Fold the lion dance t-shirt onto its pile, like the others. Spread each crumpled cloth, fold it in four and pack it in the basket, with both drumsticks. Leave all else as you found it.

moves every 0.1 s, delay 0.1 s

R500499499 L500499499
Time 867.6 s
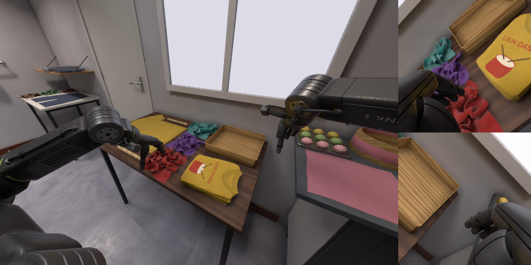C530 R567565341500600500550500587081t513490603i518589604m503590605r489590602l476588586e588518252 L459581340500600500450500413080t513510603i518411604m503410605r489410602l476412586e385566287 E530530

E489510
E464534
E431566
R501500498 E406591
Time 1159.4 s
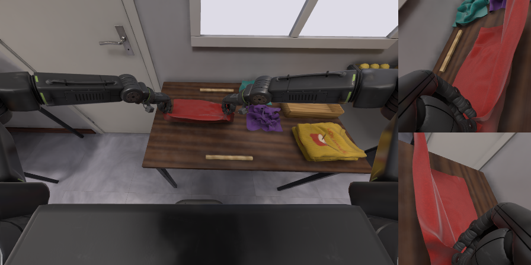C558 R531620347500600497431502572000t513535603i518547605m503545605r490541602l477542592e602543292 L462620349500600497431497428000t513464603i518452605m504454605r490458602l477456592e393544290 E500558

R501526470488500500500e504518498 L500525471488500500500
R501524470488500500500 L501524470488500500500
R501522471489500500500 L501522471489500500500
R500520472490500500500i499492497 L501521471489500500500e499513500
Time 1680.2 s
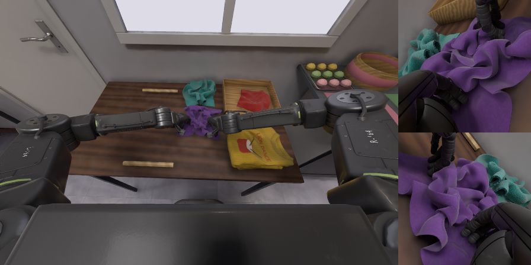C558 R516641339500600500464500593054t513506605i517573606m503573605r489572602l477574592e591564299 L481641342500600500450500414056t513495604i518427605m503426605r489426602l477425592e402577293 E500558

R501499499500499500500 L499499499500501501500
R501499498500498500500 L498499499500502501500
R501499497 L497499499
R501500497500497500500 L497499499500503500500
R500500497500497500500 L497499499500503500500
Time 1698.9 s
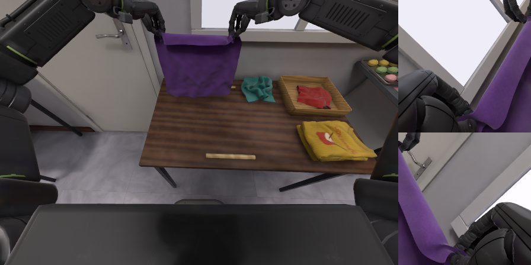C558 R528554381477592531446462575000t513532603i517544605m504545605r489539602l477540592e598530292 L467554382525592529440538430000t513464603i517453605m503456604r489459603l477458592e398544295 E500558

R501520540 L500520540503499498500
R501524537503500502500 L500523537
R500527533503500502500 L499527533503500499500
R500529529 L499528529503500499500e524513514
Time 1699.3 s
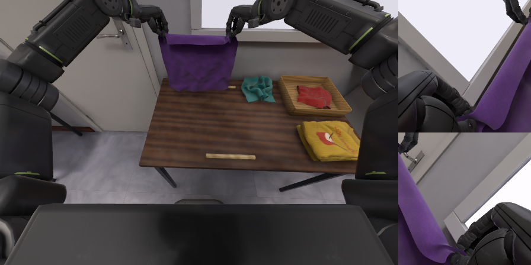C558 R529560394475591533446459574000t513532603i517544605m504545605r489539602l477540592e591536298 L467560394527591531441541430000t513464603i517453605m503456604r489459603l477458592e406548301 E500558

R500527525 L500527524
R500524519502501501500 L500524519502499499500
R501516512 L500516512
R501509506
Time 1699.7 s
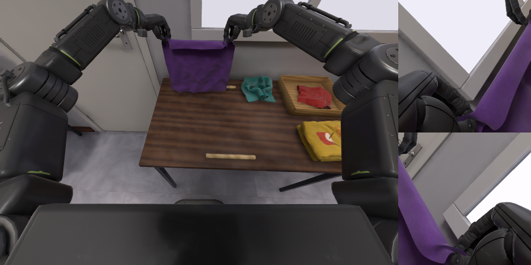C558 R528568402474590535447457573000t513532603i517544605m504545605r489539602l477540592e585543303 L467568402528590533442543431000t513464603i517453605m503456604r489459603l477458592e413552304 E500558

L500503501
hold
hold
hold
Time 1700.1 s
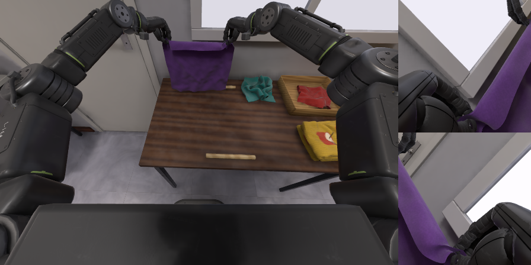C558 R529570403474590535448456573000t513532603i517544605m504545605r489539602l477540592e584545304 L467570403528590533442544431000t513464603i517453605m503456604r489459603l477458592e414553305 E500558

hold
hold
hold
hold
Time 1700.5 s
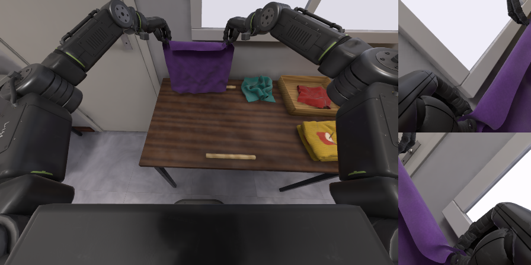C558 R529570403474590535448456573000t513532603i517544605m504545605r489539602l477540592e584545304 L467570403528590533442544431000t513464603i517453605m503456604r489459603l477458592e414553305 E500558

hold
hold
hold
hold
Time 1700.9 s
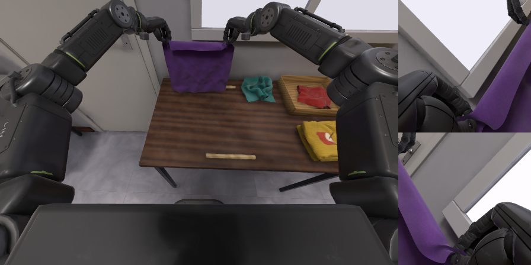C558 R529570403474590536448456573000t513532603i517544605m504545605r489539602l477540592e584545304 L467570403528590533442544431000t513464603i517453605m503456604r489459603l477458592e414553305 E500558

hold
hold
hold
hold
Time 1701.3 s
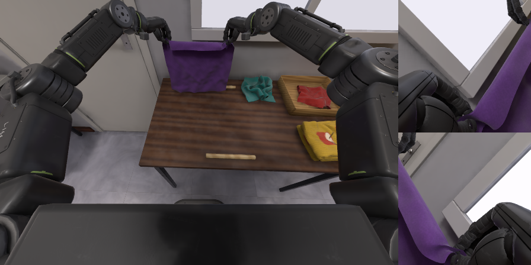C558 R529570403474590536448456573000t513532603i517544605m504545605r489539602l477540592e584545304 L467570403528590533442544431000t513464603i517453605m503456604r489459603l477458592e414553305 E500558

hold
hold
R500505497 L500505498
R499511497 L499511497
R499517495 L499517496
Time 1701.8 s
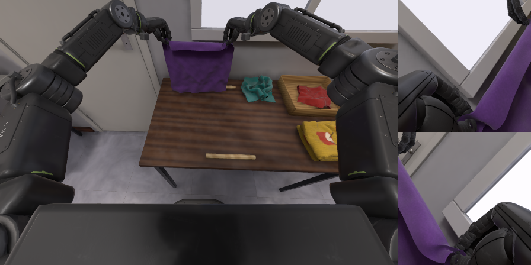C558 R529570403474590536448456573000t513532603i517544605m504545605r489539602l477540592e584545304 L467570403528590533442544431000t513464603i517453605m503456604r489459603l477458592e414553305 E500558

R499519493500500499500e502505500 L499519493
R500520487499500499500 L500519487500500501500
R500518480498500498500 L500518480499500502500
R500515473497500498500 L500515474497500503500
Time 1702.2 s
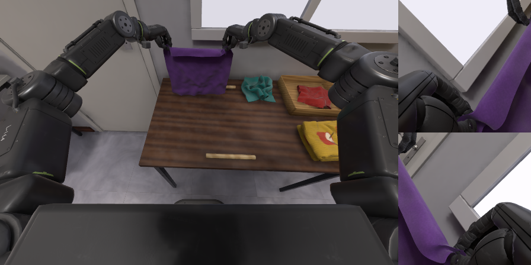C558 R528576401475590535447457573000t513532603i517544605m504545605r489539602l477540592e586546303 L467576401528590533442543431000t513464603i517453605m503456604r489459603l477458592e412556304 E500558

R500512469496500497500 L500513469496501503500
R500513466495500496500 L500513466495501504500
R500514465494500496500 L500514465495500504500e480497488
R499517465494500495500 L500517465494500505500e481496487
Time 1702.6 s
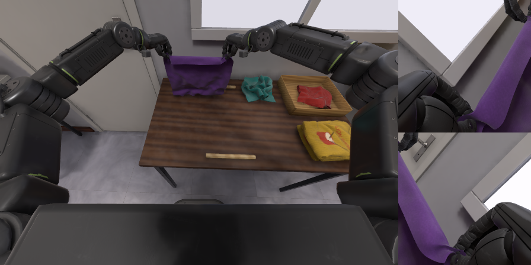C558 R528580393478592532446461575000t513532603i517544605m504545605r489539602l477540592e591543300 L466580393525592530440539430000t513464603i517453605m503456604r489459603l477458592e405557300 E500558

R500519465493500495500 L501519465493500505500
R499523465493499495500 L501523465493500505500
R500525465492500495500 L501525466492500506500
R499527466492500495500e507499495 L501527466492501506500
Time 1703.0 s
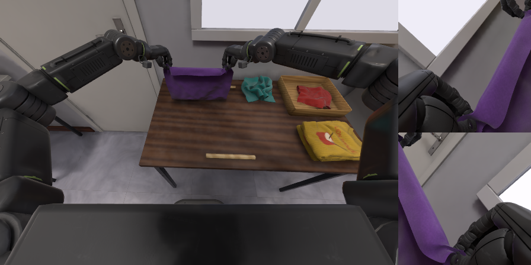C558 R528587383482595526444469577000t514532603i517544605m504544605r489539602l477540592e596541296 L466587383520595524439532427000t513464603i517453605m503456604r489459603l477458592e399556296 E500558

R500528466492500494500e506498495 L501528467492501506500
R499530467492500494500 L501530467492502506500
R500531467492500494500 L500531467492502506500
R500531468491500494500 L500532468492503507500
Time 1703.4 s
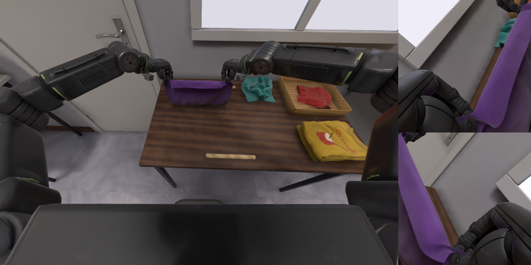C558 R528596373488598518443478579000t514532603i517544605m504544605r489539602l477540592e598541295 L467596373514598517436522426000t513464603i517453605m503456604r489459603l477458592e396557293 E500558

R500532468491500494500m500495498 L501532468492503507500
R499532468491500494500 L501532468492503507500
R499532468491500493500t501516494i499489496r500499500 L501531468492502508500e497502497
R499532468491500493500 L501531469491502508500
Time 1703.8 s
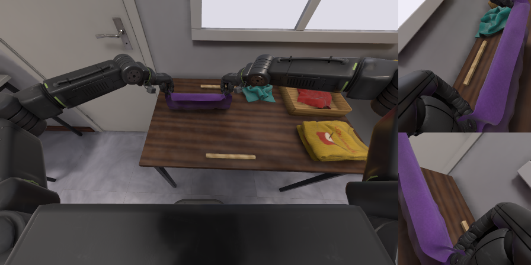C558 R528605363494599509442489581000t514533603i517544605m503544605r489539602l477540592e600542294 L466606363507599509433511426000t513464603i517453605m503456604r489459603l477458592e394559291 E500558

R499531469490499493500i500488496e497504503 L501530470491502508500
R499530470490499493500t501517493m501495498e496505504 L501530470491502508500
R499529470490500493500i500487495m501494498e493504506 L501530470491502508500
R499528471491500494500e494504505 L501528471492502508500
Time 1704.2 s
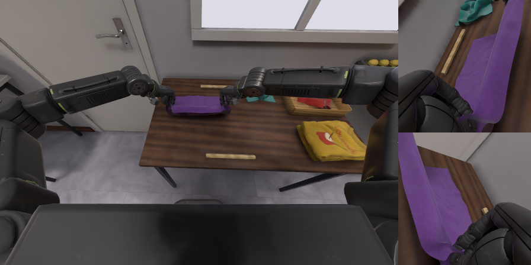C558 R528615354501600499441501581000t515533604i519544606m504543605r489538602l477540592e599545294 L466615354499600500431499427000t513464603i517453605m503456604r489459603l477458592e393560290 E500558

R500526471492500494500e494506505 L501526471492502507500
R500524472493500494500t500518493 L501524471493501506500
R500522472493500495500 L501522471494501506500
R500521473494500495500 L501520472494501506500
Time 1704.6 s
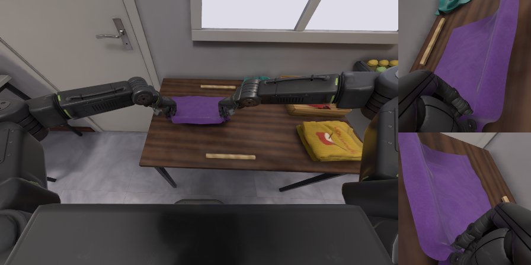C558 R528624345507599491442512581000t514534604i521544606m504541605r489538602l477540592e598546295 L466624345492599492431488429000t513464603i517453605m503456604r489459603l477458592e394562290 E500558

R500519474494500496500m500496498 L500519474495501505500
R500517475495500496500 L500517476495501505500
R500515477495500496500 L500515477496501504500
R499513479496500497500 L500513479496501504500
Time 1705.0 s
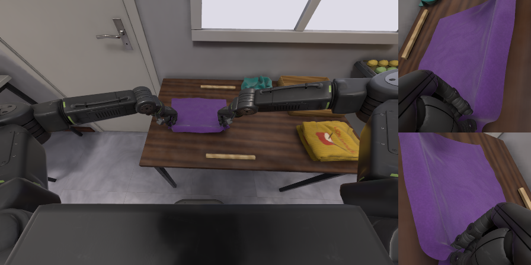C558 R528630337512598485443519580000t515534604i521544606m504541605r489538602l477540592e598549296 L466630338486598487431481430000t513464603i517453605m503456604r489459603l477458592e394564290 E500558

R500511482496500497500m500495498 L500511482
R500507487 L501508487498500502500
R500504492 L500504492
Rt500517492i495486494
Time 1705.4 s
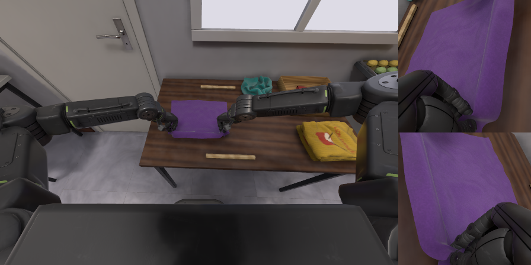C558 R528633332514597481443524579000t515534604i521544606m504541605r489538602l477540592e597551296 L466633333483597484431477431000t513464603i517453605m503456604r489459603l477458592e393566289 E500558

hold
hold
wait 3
R501504498501500501500 L501504498501500499500
R500509497502500502500 L501509498501501498500
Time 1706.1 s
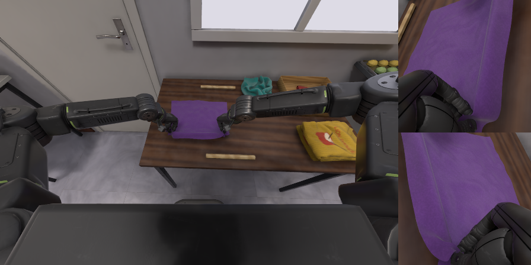C558 R528633332514597481443524579000t514534604i514546606m503540605r489538602l477540592e597551296 L466633332483597484431476431000t513464603i517453605m503456604r489459603l477458592e393566289 E500558

R500514497504500503500 L501514497503501497500
R500515497505500504500e504511497 L500516498504500496500
R501515498506500505500 L500515498505500495500
R501513498507500505500 L499513498506500494500
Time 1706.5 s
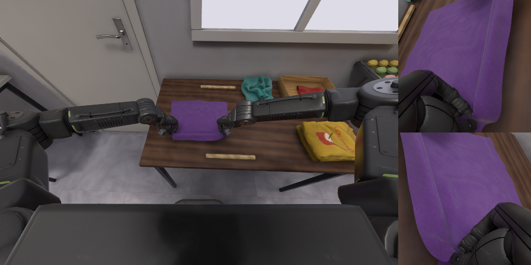C558 R528637331511598484443519580000t514534604i514546606m504540605r489538602l477540592e598553296 L467637332486598486430480431000t513464603i517453605m503456604r489459603l477458592e393568288 E500558

R501511497507500506500 L499510497506500493500
R501509497507500505500 L499508497506500494500
R501506498507500505500 L499506498506500494500
R501504498506500504500 L499504499505500495500
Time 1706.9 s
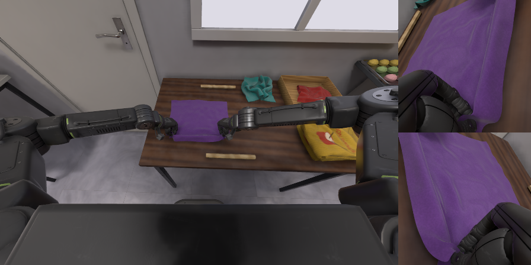C558 R528640331506599491442511581000t514534604i514546606m504540605r489538602l477540592e601557293 L467640332492599492429489430000t513464603i517453605m503456604r489459603l477458592e391570285 E500558

hold
L500501499
L500500499
hold
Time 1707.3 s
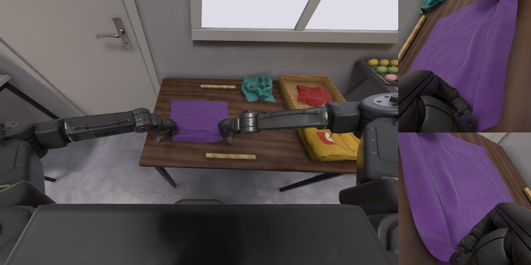C558 R528641331503600496442505581000t514534604i514546606m504540605r489538602l477540592e603560292 L467641332496600496429494430000t513464603i517453605m503456604r489459603l477458592e389571283 E500558

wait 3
R501500498501500501500t501514494i503487495m500500499r500503501l499503501 L499500498501500499500t501491496i500507497m501501499r500498500l499497501
R502501497502500502500t500497500i503501500m500514502r498515502l497513502 L498501497502500498500t500506501i501494501m500489502r499487502l497489503
R503501496t498478501i503522500m500524501r499530501l498525502 L497501496503500498500t500525503i501479501m500476502r499472501l499477502
R503501495503500502500t498471501i500529500m500526501r499530499l502526500 L497501495503500498500t500531502i500479501m500474501r499471500l500474500
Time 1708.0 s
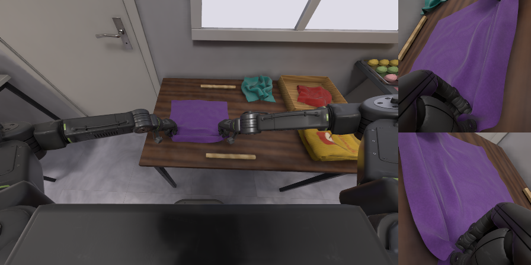C558 R528641331502600496441504581001t514533604i518546606m503547606r488547604l474548594e603560291 L466641331497600497429496430003t513465603i517450605m503450605r489451604l475450594e389571282 E500558

R503501495503500502500t499475501i500523499r501517498l502518499 L497500495503500498500i500480499r501481498l502480498
R503501495503500502500i500511498m500513499r502509498l501510498 L496500495502500498500i500490499m500491499l502488497
R503501495503500502500m500507499r502505499l501507498 L496500496502500497500m500497499r501497499
R503500495503500502500l501506498 L497501496502500497500
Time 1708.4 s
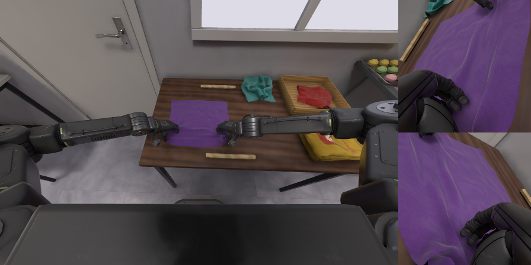C558 R529641330500600499441501581054t513505605i518573606m503571606r489571602l476571593e605562289 L465641330499600499429499430054t513494604i518427605m503427606r489427603l477427592e387572280 E500558

R503500495 L497501496
R503500495 L497500496
R503500495 L496500496
R503500496 L496500496
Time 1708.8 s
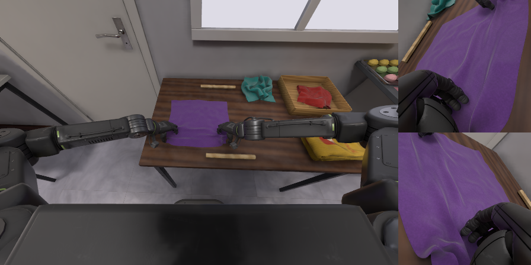C558 R530642329499600501441498581057t513504605i518574605m503573605r490574602l477573592e607563287 L465642330501600501429502430055t513495604i518427605m503427605r489426602l478427592e386572278 E500558

R503500496 L497500495501500500500
R503500495 L497499495
R503500495 L497499495
R503499495 L496499496
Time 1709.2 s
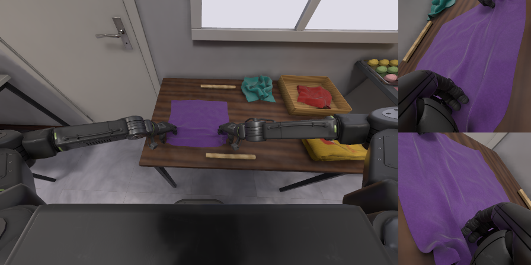C558 R531642328499600502441498581057t513504605i518574605m503574605r490574602l477573592e608563285 L464642328502600501429502430055t513495604i518427605m503427605r489426602l478427592e385572277 E500558

R503499495 L497500496
R503500495 L497500496
hold
hold
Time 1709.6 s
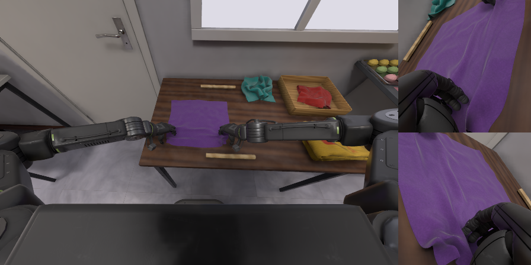C558 R532642326499600502441498581057t513504605i518574605m503574605r490574602l477573592e609563284 L462642327502600502429502430055t513495604i518427605m503427605r489426602l478427592e384572276 E500558

R501499499501500501500
R500499499
hold
R500500499500500500500
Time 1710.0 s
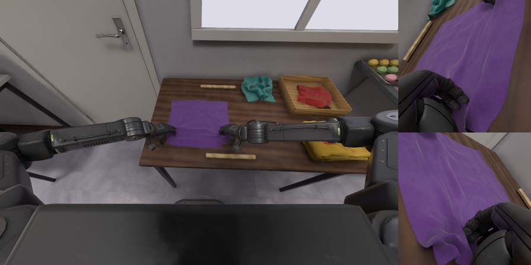C558 R532642326498600502441497581057t513504605i518574605m503574605r490574602l477573592e609564284 L462642327502600502429502430055t513495604i518427605m503427605r489426602l478427592e384572275 E500558

hold
hold
R500492499499501499500i500501500m500501500r500501500l500503499 L499491499500499500500t500501500i500499500m500499500r500499500l499496499
R501484499499502499500 L499483499499498501500
R501477500498503498500 L498476501499496501500e497487501
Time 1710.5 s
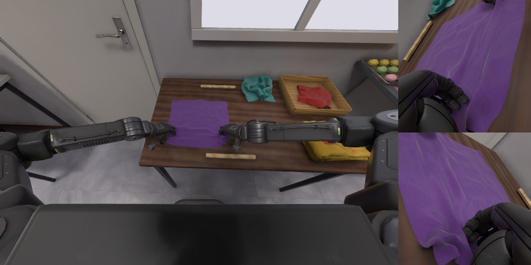C558 R532641326498600502442498581057t513504605i518574605m503574605r490575602l478574592e609563284 L462641327502600502429502429056t513495604i518426605m503426605r489426602l477426592e384572275 E500558

R503474501498505498500 L498473503499494501500
R505472506499507499500 L498471509499491501500
R507471512499510499500e502481501 L498470515499488500500
R510472520500513500500 L497472523499485500500
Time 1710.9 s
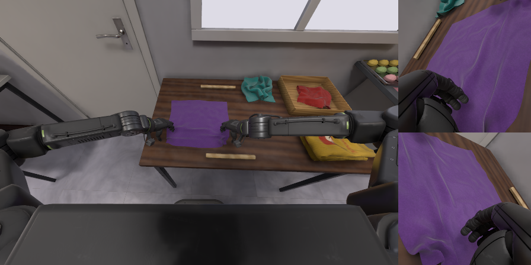C558 R533635327500600500445500584058t513504605i518575605m503574605r490575602l478575592e610560284 L461634328501600501433501426057t513496604i518426605m503426605r489425602l477424591e383568275 E500558

R511474526500516500500 L497475529500483500500
R510480529500517500500 L498482531500481500500
R508486530500518500500 L499487531501480500500
R504492529500517500500 L501493529501481500500
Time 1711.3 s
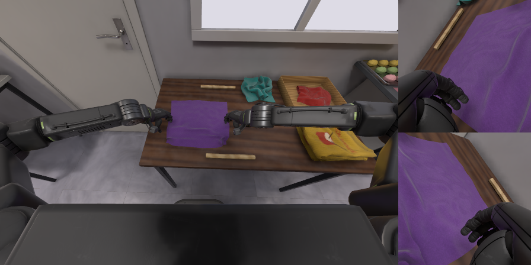C558 R536627335500600500460500592058t513504605i518575605m503574605r490575602l478575592e610555284 L461627337501600500448500414057t513496604i518426605m503426605r489425602l477423591e384567278 E500558

R501496527501517500500 L502497527501481500500
R499499525501516500500 L503500525500482500500
R498502523501516499500e483502517 L505502523500483500500
R497504521501514499500 L506504521500484501500
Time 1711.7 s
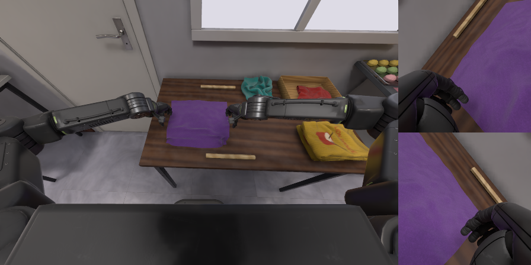C558 R536626342500600500475500597058t513504605i518575605m503574605r490575602l478575592e607556288 L461626345501600500464500407057t513496604i518426605m503426605r489425602l477423591e389569283 E500558

R496505519501513500500 L506506519501486501500
R495506516500511500500 L506506517501487501500e517506515
R495506513500510500500 L506506513501489500500e515504513
R496505508 L504504508e511503509
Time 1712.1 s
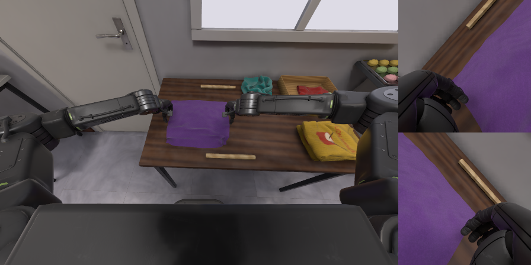C558 R535627349500600500491500600058t513504605i518575605m503574605r490575602l478575592e602556292 L463627352500600500481500402057t513496604i518426605m503426605r489425602l477423591e394571288 E500558

hold
L501501501
hold
hold
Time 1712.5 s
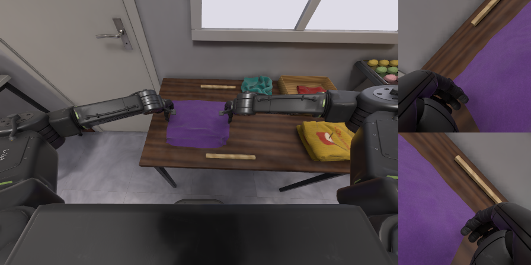C558 R535628351500600500495500600058t513504605i518575605m503574605r490575602l478575592e599557294 L464628353501600500485500401057t513496604i518426605m503426605r489425602l477423591e396572290 E500558

R500504499500501500500 L500504500500499500500
R499510499 L501510500
R498516499500502500500 L502516501500498500500
R498520499501503500500 L502520501
R498523499501503500500 L502522501500498501500
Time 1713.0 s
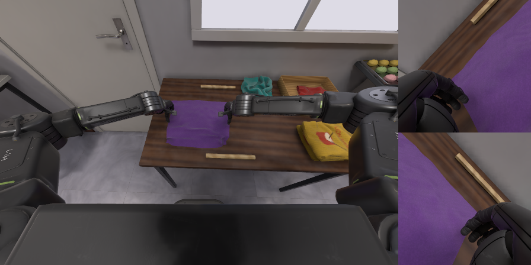C558 R534631351500600500496501600058t513504605i518575605m503574605r490575602l478575592e598559295 L464631354501600500486500401057t513496604i518426605m503426605r489425602l477423591e397573290 E500558

R498524499501503500500 L503524501500498501500
R497522499500503500500 L503522501
R497519499 L502519501500498500500
R499513499 L501513500
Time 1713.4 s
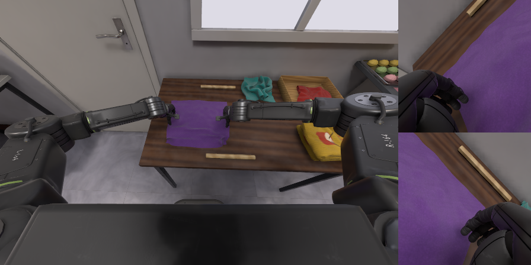C558 R534638351500600500499500600058t513504605i518575605m503574605r490575602l478575592e596564296 L465638354500600500488500401057t513496604i518426605m503426605r489425602l477423591e399577291 E500558

hold
hold
R500500498
hold
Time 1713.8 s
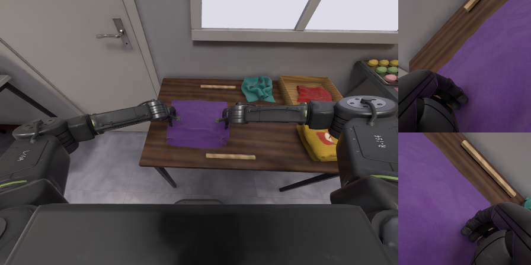C558 R533641351500600500500500600058t513504605i518575605m503574605r490575602l478575592e595566296 L465641355500600500489500401057t513496604i518426605m503426605r489425602l477423591e400578291 E500558

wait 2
R500501499 L500501499
L500502499
R500502499 L500504499
R500503500 L500504499
